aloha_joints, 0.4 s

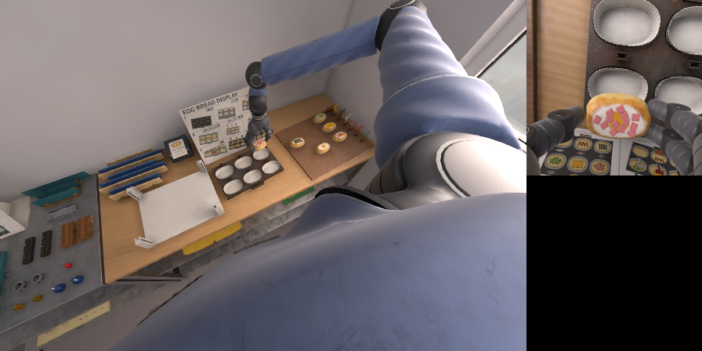R joints 85 53 -110 108 -68 -11 50, 667 -346 97, 0 -1 -100, -6 100 -1, 71, tips 0 -46 177, 15 48 178, -15 47 178. Torso joints 910. Base. Head -31 60. Camera 114 -43 858, 43 -25 -87, -51 -86 0
[1.488, 0.921, -1.922, 1.888, -1.193, -0.189, 0.880, 0.47, 0.000, -0.046, 0.177, 0.015, 0.048, 0.178, -0.015, 0.047, 0.178, 0.910, 0.000, 0.000, 0.000, -0.535, 1.049]

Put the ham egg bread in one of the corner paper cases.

[1.482, 0.782, -1.918, 1.928, -1.213, -0.203, 1.083, 0.45, 0.000, -0.045, 0.177, 0.015, 0.046, 0.178, -0.015, 0.046, 0.178, 0.907, 0.000, 0.000, 0.000, -0.535, 1.049]
